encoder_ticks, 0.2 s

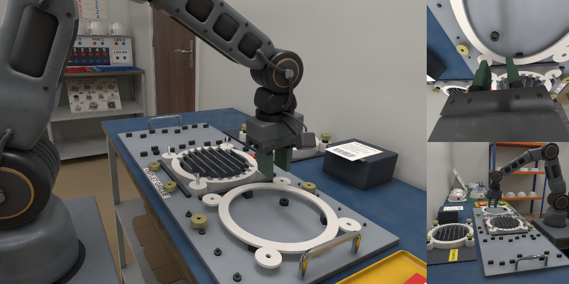R joints 10 14 108 2 51 79, 493 -66 885, 12 1 -99, -99 0 -12, 31. Torso joints 361. Base. Camera 132 -475 1129, 45 82 -35, 88 -47 3
2157,2209,3275,2076,2634,2945,31,361,0,0,2048

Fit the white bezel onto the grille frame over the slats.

2203,2319,3120,2057,2729,2911,31,361,0,0,2048
